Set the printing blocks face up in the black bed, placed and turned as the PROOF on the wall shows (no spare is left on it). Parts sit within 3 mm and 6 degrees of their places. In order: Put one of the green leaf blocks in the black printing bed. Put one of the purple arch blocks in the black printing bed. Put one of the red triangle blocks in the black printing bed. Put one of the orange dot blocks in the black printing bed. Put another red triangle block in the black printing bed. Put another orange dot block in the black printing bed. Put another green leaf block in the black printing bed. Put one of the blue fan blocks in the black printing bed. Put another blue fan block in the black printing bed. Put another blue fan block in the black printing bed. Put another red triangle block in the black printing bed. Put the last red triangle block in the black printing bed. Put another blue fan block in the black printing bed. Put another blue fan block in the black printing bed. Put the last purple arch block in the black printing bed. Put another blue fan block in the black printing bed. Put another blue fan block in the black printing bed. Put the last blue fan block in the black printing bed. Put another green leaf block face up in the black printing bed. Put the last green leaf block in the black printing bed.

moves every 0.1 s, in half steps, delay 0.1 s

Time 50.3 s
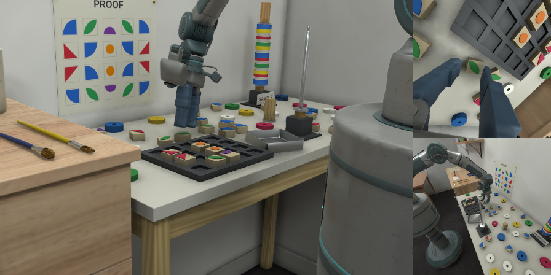C516 R485575540487596474460471413042e532458490

R498516489
R499508494
hold
R501498497
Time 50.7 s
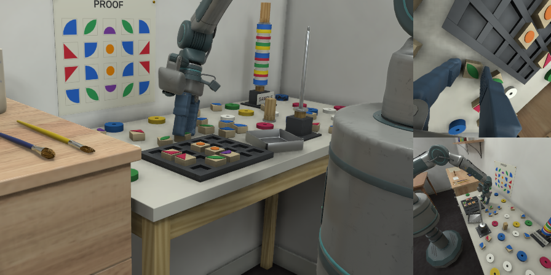C516 R484579539487596473459471414042e531461490

hold
R501496497502500499460
R501498497502500499460
R501498497500500500460
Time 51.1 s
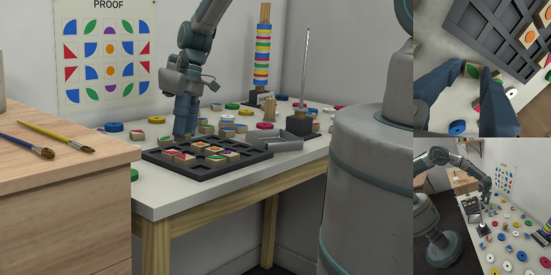C516 R484579539488596474459471413042e531461490

R501496497500500500465
hold
hold
R501486497
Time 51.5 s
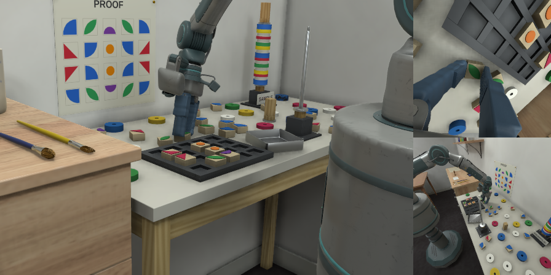C516 R484579539488596474459471413031e531461490

R501466497
R506444494500498500500
R512430488500492500500
R522434479500482500500
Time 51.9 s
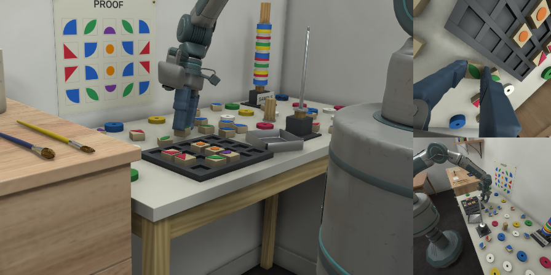C516 R485574539488596474459471413031e532456489

R534452467500470500500
R542472461500464500500
R545484458499462498500
R548490456499460498500
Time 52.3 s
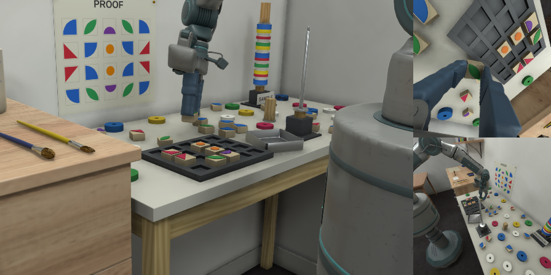C516 R491564533492596473476472407031e534445485

R548494456499460498500
R548494456499460498500
R548496456499460498500
R548496456500460500500
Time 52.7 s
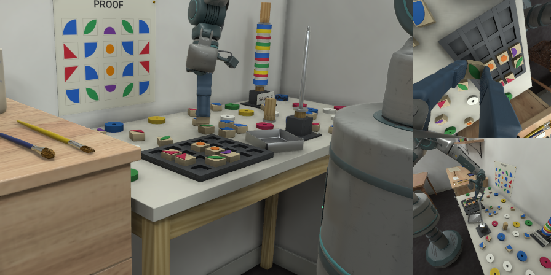C516 R502563524502596471506471404031e537437481

R548498456500460500500
R548498456499460498500
R547500457499460498500
R547502457500462500500
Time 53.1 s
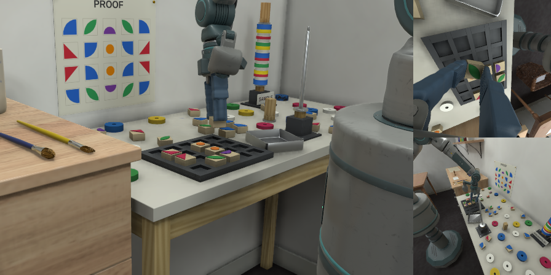C516 R510563516509596473530471409031e538432478

R547502457500462500500
R547506457502462499500
R544510461502462499500
R537520465499466498500
